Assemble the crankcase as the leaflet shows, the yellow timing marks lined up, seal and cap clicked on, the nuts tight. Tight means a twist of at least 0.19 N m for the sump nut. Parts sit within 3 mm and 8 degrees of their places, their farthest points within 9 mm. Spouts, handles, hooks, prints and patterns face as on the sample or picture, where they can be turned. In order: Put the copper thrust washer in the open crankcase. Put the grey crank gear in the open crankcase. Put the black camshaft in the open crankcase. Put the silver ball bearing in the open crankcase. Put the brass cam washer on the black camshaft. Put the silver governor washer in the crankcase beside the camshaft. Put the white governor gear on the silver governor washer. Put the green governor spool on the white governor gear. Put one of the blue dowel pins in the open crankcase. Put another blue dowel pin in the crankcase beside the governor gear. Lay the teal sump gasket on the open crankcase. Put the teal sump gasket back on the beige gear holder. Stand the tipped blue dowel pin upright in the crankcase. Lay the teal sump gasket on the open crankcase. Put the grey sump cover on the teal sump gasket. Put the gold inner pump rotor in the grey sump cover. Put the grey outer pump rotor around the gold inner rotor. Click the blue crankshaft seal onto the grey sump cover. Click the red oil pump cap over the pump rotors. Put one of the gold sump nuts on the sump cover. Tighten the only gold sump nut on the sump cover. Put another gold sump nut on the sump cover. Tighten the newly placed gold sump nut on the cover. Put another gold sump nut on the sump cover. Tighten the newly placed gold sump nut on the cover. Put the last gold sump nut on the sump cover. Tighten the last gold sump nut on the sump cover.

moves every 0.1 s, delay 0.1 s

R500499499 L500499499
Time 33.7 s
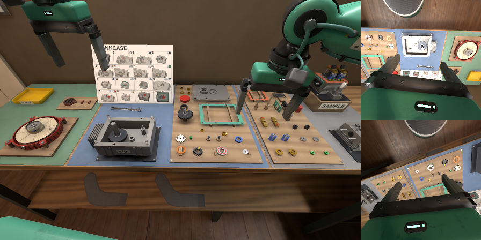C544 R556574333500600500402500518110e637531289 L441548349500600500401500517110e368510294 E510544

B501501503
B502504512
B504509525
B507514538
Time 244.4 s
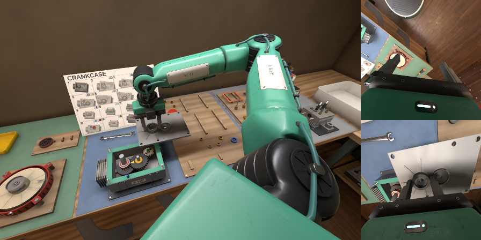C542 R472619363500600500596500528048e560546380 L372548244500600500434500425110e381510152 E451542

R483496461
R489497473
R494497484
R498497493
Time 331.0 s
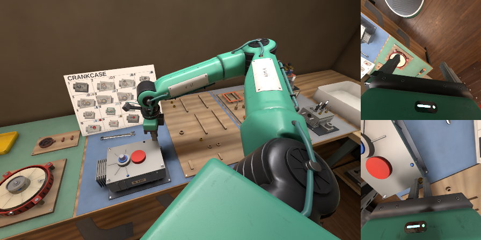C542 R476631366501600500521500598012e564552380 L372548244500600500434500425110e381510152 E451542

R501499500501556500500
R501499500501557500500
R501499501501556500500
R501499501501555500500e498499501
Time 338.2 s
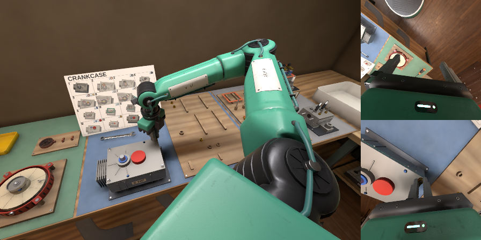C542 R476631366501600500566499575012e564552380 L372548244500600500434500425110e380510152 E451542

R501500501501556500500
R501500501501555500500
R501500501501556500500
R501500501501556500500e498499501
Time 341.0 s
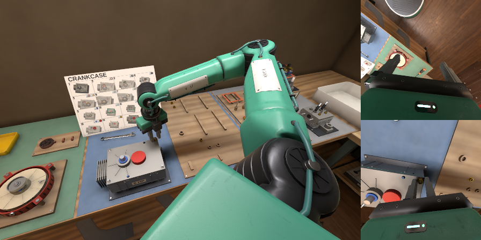C542 R476632366501600501566499575022e564552380 L372549244500600500434500425110e380511152 E451542

R500499500500444500500
R501499499500444500500
R501499499499444500500e497498500
R501499499499444500500
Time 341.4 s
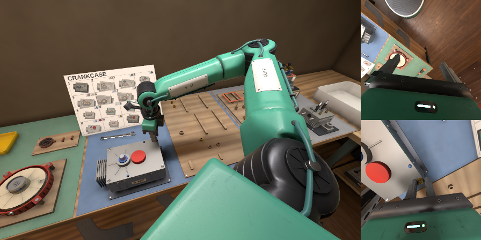C542 R476631366501600500492500600022e564551380 L372548244500600500434500425110e380510152 E451542

R500499500500444500500
R501499499500444500500e497500500
R501499499500444500500
R501499499500444500500
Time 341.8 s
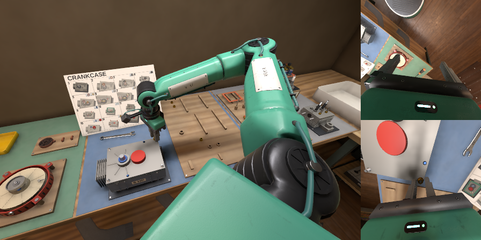C542 R476631366501600500422500563022e564550380 L372547244500600500434500425110e381510152 E451542

R501500499500444500500e499500501
R501499500500444500500
R500499500500445500500e497496500
R501500499500445499500
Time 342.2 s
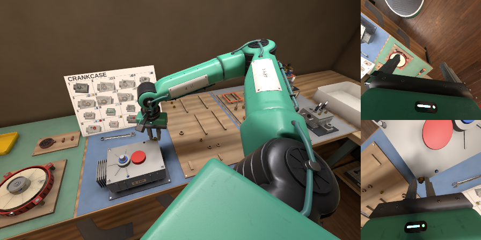C542 R476632366501600500401501487022e564551380 L372548244500600500434500425110e380510152 E451542

R500499499500444500500
R500499499499444500500
R501499499500448500500e499500501
R501499499500467500500
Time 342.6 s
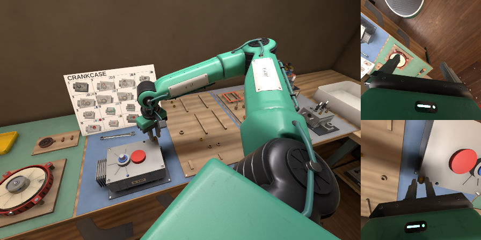C542 R476631366501600500432501426022e564551380 L372547244500600500434500425110e381510152 E451542

R501499499500487500500
hold
hold
R500499500500500500478
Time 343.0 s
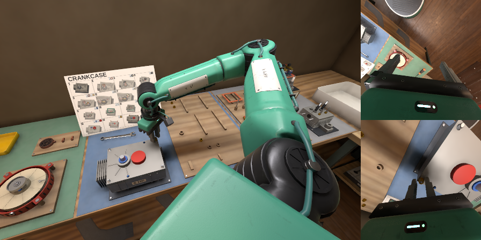C542 R476632366501600500449501414022e564552380 L372549244500600500434500425110e380510152 E451542

hold
hold
hold
R501499500501504500500
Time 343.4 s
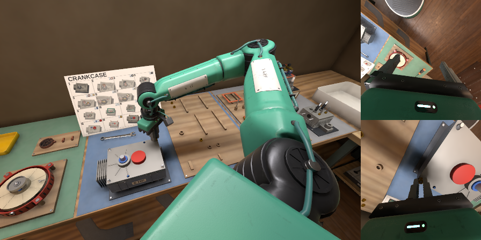C542 R476632366501600500449500414012e564552380 L372549244500600500434500425110e380510152 E451542

R501499500501522500500
R501499500501543500500e498498500
R501499500500553500500
R501499500500556500500
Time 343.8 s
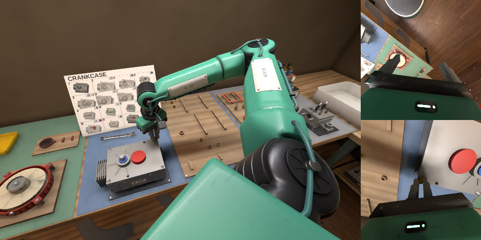C542 R476631366501600500413501450012e564551380 L372548244500600500434500425110e381510152 E451542

R501499500501556500500e499499501
R501499500501556500500
R501499500501555500500e497497500
R501499500501555500500
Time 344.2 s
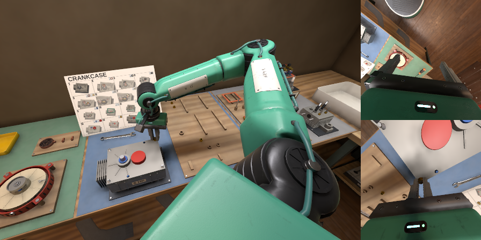C542 R476632366501600500402501518012e564552380 L372549244500600500434500425110e380510152 E451542

R501499500501555500500
R501499500501556500500e500501501
R501499500501556500500
R501499500501556500500e497497500
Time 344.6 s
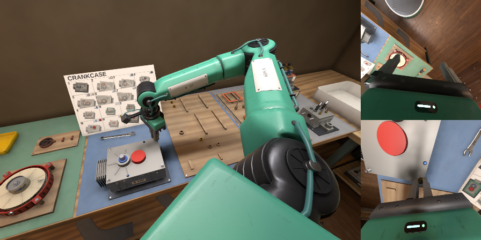C542 R476632366501600500453500588012e564552380 L372548244500600500434500425110e381510152 E451542

R501499500501556500500
R501499500501556500500
R500499500501556500500
R500499500501555500500e498498501
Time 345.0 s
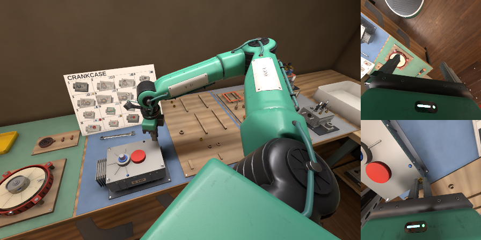C542 R476631366501600500531500595012e564551380 L372547244500600500434500425110e381510152 E451542

R501499501501556500500
R501499501501556500500
R501499501501556500500e497498500
R501499501501555500500
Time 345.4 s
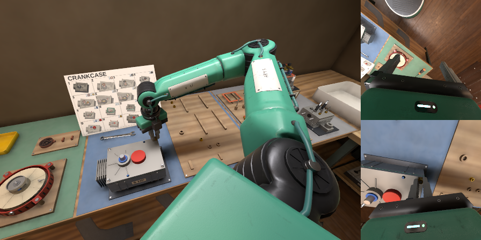C542 R476631366501600500590499544012e564551380 L372548244500600500434500425110e381510152 E451542

R501499501501556500500
R501500501501556500500
R501500501501556500500e496499500
R501500501501556499500
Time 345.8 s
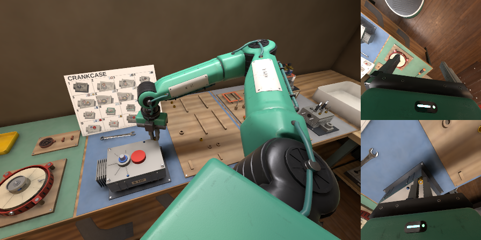C542 R476631366500600500594500465012e564551380 L372548244500600500434500425110e381510152 E451542

R501500501501556499500
R501500501501552500500
R501500501501533500500e499498501
R502499501501513500500
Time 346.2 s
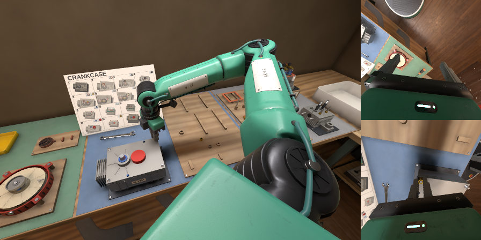C542 R476631366501600500551500414012e564552380 L372548244500600500434500425110e381510152 E451542

hold
hold
R501499501500500500510
hold
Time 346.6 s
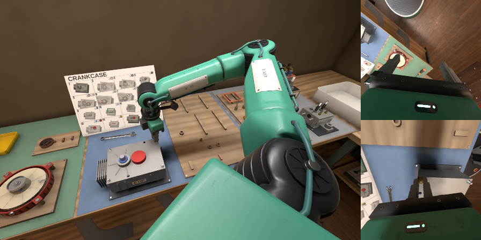C542 R476632366501600500549500413014e564552380 L372549244500600500434500425110e381510152 E451542

hold
R501500499
R501499498501496500500
R501499499501477500500
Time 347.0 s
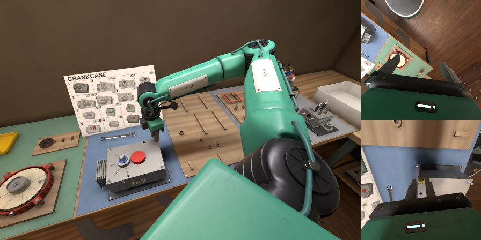C542 R476632366501600500550500414022e564552380 L372548244500600500434500425110e380510152 E451542

R501499499500457500500
R501500499500446499500e498499501
R501499499500445500500
R500499499500444500500
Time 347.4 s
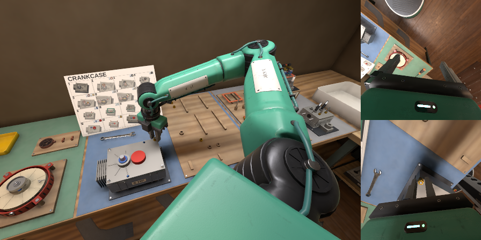C542 R476632366501600501594500466022e564552380 L372549244500600500434500425110e380510152 E451542

R500499499500445500500e497498500
R500499499500444500500
R501499500500444500500
R501499500500444500500e497498500
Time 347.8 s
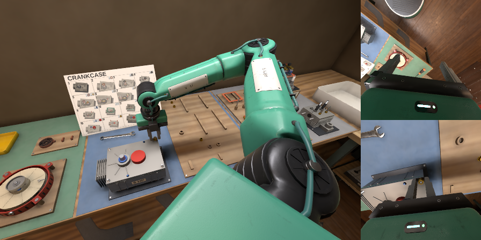C542 R476631366501600501590499544022e564552380 L372548244500600500434500425110e381510152 E451542

R501500500500444500500
R500499499500444500500
R501499499500444500500
R501499499500445500500e497498500
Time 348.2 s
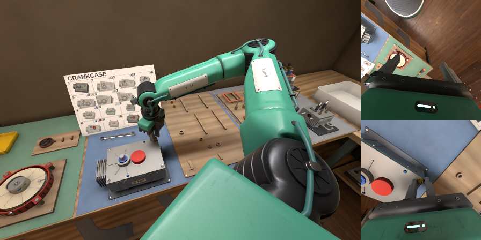C542 R476631366501600501539499592022e564551380 L372548244500600500434500425110e381510152 E451542

R501499499500445500500
R500499499500444500500
R501499499500444499500
R501499500500444499500e498499501
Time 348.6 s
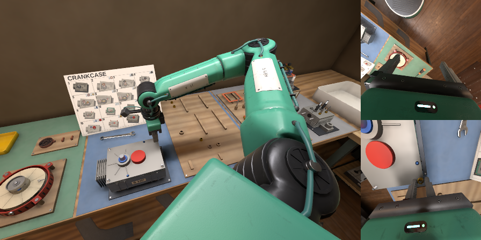C542 R476631366501600501452500588022e564551380 L372548244500600500434500425110e381510152 E451542

R501499500499445500500
R500500499499445500500e497497500
R501500499500444500500
R500498499500444500500
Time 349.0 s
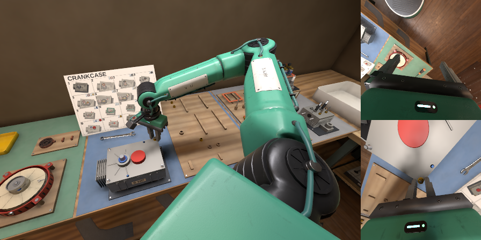C542 R476631366501600500407501536022e564551380 L372548244500600500434500425110e380510152 E451542

R501498499500444500500e497499500
R501500499500444500500
R501499500500445500500
R501499500500445500500e497499500
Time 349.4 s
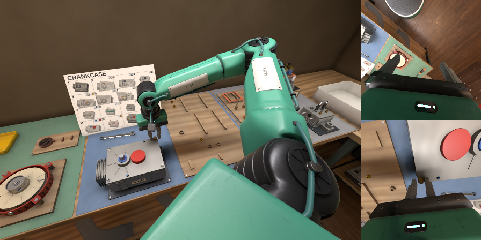C542 R476631366501600501414501449022e564551380 L372547244500600500434500425110e381510152 E451542

R501499499500448500500
R500499499500467500500
R500500499500487500500
hold
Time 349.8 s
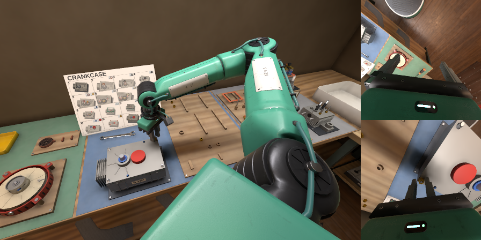C542 R476631366500600501449501414022e564551380 L372547244500600500434500425110e381510152 E451542

R501499499
hold
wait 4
R501499499500500500478
hold
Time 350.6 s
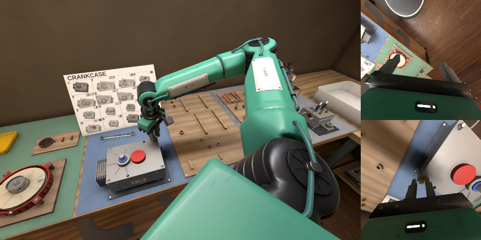C542 R476631366500600500449500414012e564551380 L372547244500600500434500425110e381510152 E451542

hold
hold
R502499500500511500500
R502499500500531500500
R502499500500547500500e496498500
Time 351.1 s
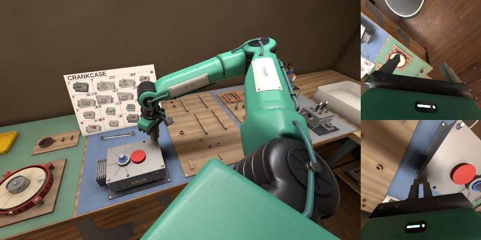C542 R476631366500600500440501420012e564551380 L372548244500600500434500425110e381510152 E451542

R502499500500553500500
R502499500500553500500
R502499500500553500500
R502499500500553500500e496499500
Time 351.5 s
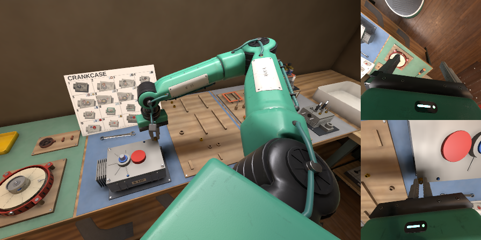C542 R476631366500600500404501472012e564551380 L372548244500600500434500425110e381510152 E451542

R502499500500554500500
R502499500500554500500
R502499500500554500500
R502499500501553500500e496498500
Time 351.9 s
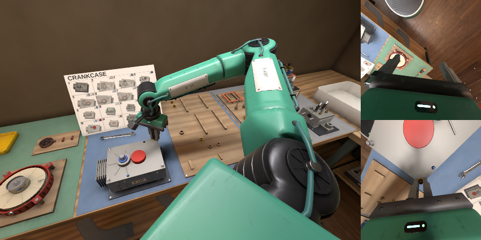C542 R476631366500600500416500554012e565552380 L372548244500600500434500425110e381510152 E451542

R502499500501553500500
R502499500500553500500
R502499500500554500500e499501501
R502499500500554500500
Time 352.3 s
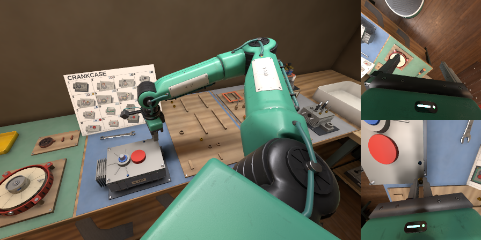C542 R476631366500600500477500597012e565551380 L372547244500600500434500425110e381510152 E451542

R502499500501553499500e497498501
R502499500501554499500
R502499500500553500500
R502499500500553500500e498499500
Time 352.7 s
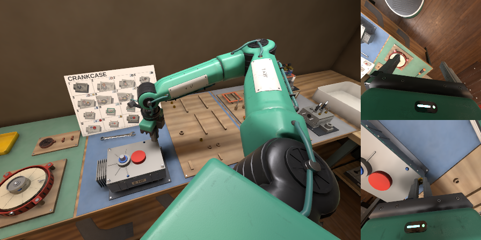C542 R476632366501600500542499591012e564552380 L372548244500600500434500425110e381510152 E451542

R502499500501554500500
R502499500501542499500
R502499500500523499500
hold
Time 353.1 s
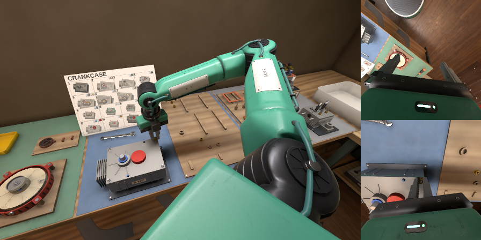C542 R476632366501600500592499540013e564552380 L372548244500600500434500425110e381510152 E451542

hold
R502499501501502500515
hold
R501499500
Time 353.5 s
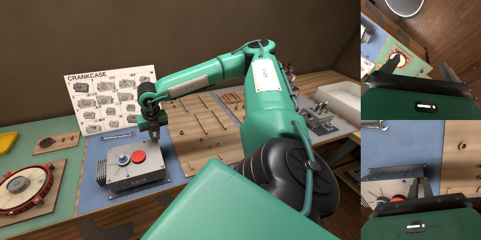C542 R476632366501600500593499537028e565552380 L372548244500600500434500425110e381510152 E451542

hold
hold
hold
hold
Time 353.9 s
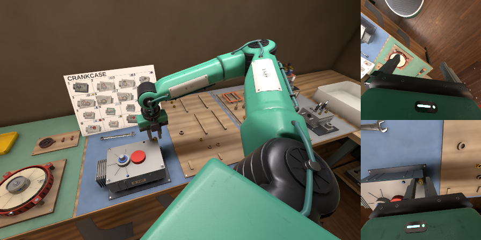C542 R476632366501600501593499536028e564552380 L372548244500600500434500425110e381510152 E451542

R502492501500498500500
R504485503500495500500
R507483508501491501500
R510487512501487501500
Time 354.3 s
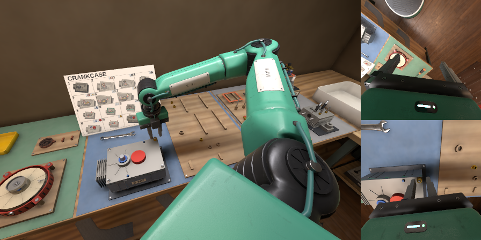C542 R477627368500600501590499543028e567551379 L372548244500600500434500425110e381510152 E451542

R514493518502484501500e517500495
R516499523502483501500e519502494
R517503525502482501500e519505494
R517505525502482501500
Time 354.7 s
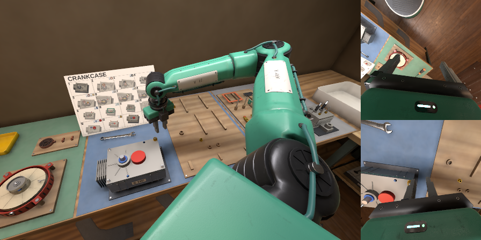C542 R484627377498600503577499563028e576553377 L372548244500600500434500425110e380510152 E451542

R517505524502481502500
R518507523502481502500
R517506523502481502500
R516507523501482502500
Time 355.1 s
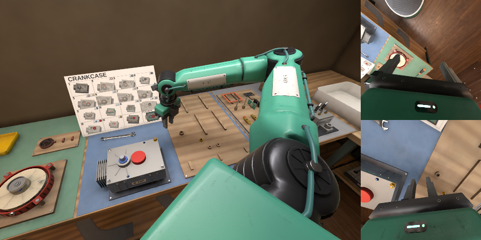C542 R491630387495600504557499582028e584557373 L372549244500600500434500425110e380511152 E451542

R516507524501482502500
R515507524501481502500
R513506525501481502500
R511506526501482502500
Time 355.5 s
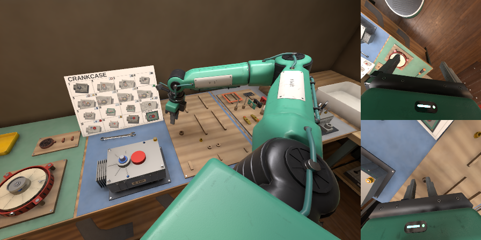C542 R496633396491600503537500593028e588559371 L372549244500600500434500425110e380511152 E451542

R509507527501482502500
R507507526501481502500
R505507527501481502500
R504507527501482502500
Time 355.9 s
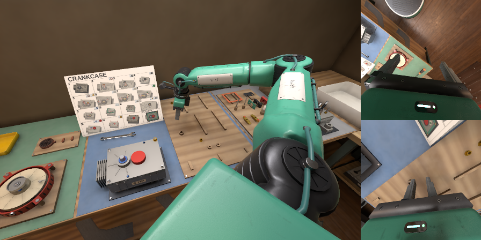C542 R500637409487599501507500600028e589560371 L372549244500600500434500425110e380511152 E451542

R502507527500482502500
R500506528500481503500e484496507
R498506527500481503500
R496505528500482502500
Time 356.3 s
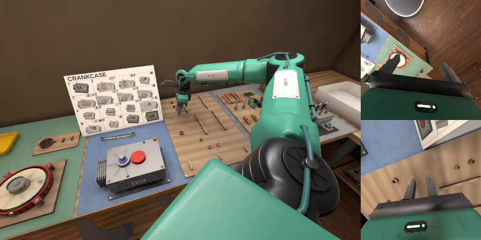C542 R500639419484599497484500599028e585559373 L372548244500600500434500425110e380510152 E451542

R496506527500482502500
R495506527500481502500
R496506527500481502500
R496506526500481502500
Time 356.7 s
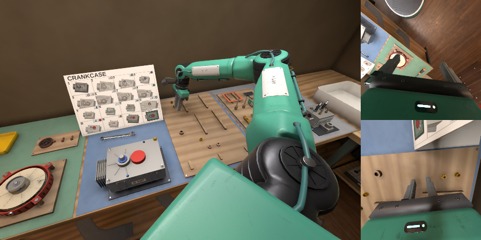C542 R498642433483598491455500589028e573559378 L372548244500600500434500425110e380510152 E451542

R496506527500481502500
R496506527499482502500
R496506527499482501500
R496506525499483501500
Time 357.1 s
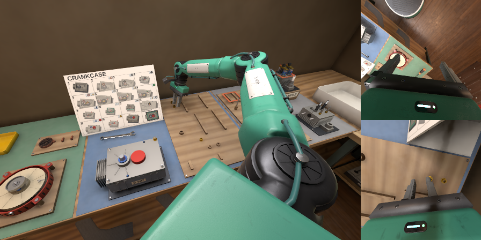C542 R497645443483598485436500576028e563561381 L372548244500600500434500425110e380510152 E451542

R497504518500487501500
R499502510500492501500
R500499504
hold
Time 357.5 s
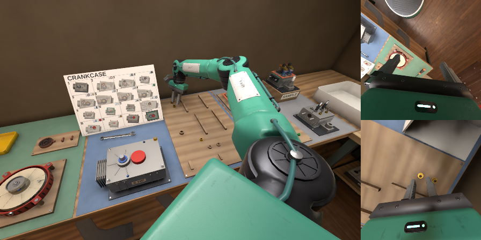C542 R496647450485597481423500564028e549566383 L372548243500600500434500425110e381510152 E451542

hold
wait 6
R500498498
hold
hold
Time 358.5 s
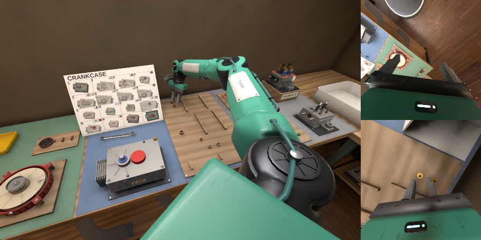C542 R496647450485597482424500565028e550566383 L372548243500600500434500425110e381510152 E451542

hold
R498504495
R495510492500499500500
R496511492
R497508495
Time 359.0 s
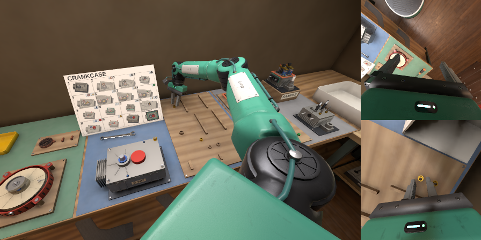C542 R494650448485597482423500564028e550567383 L372548243500600500434500425110e381510152 E451542

R499504497
hold
hold
hold
R501499499501500500472
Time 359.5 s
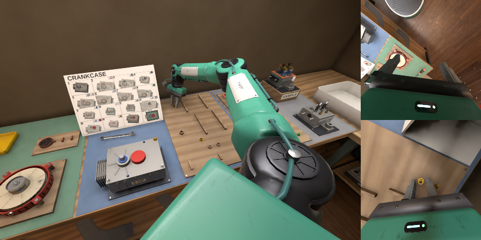C542 R494651448485597482423500564028e549568383 L372548243500600500434500425110e381510152 E451542

hold
hold
hold
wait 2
R500490498500499500500
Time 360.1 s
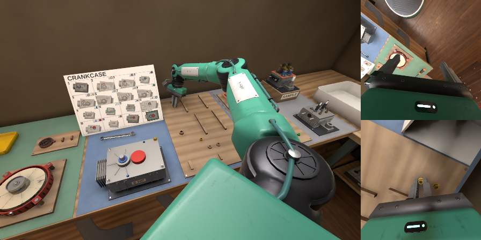C542 R494652448485597482423500564012e550568383 L372548243500600500434500425110e381510152 E451542

R501480496500497500500
R502469494500493500500e505484500
R503463489500488500500
R504464475500485500500
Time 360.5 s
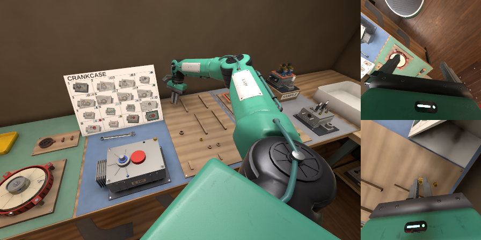C542 R494643446486597481419500558012e552565383 L372548243500600500434500425110e381510152 E451542

R507471461499483500500
R509479451499482500500
R510485446500481500500
R509490443500481500500
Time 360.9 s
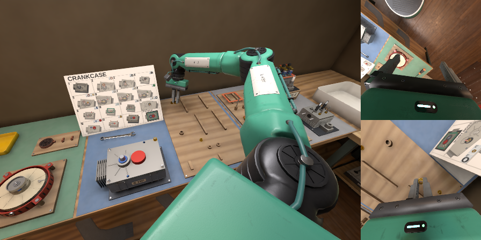C542 R497632428492597479406500533012e570558379 L372548243500600500434500425110e380510152 E451542

R508491442499481500500
R503492443499481500500
R498492443499481500500e513496494
R490492444499482499500
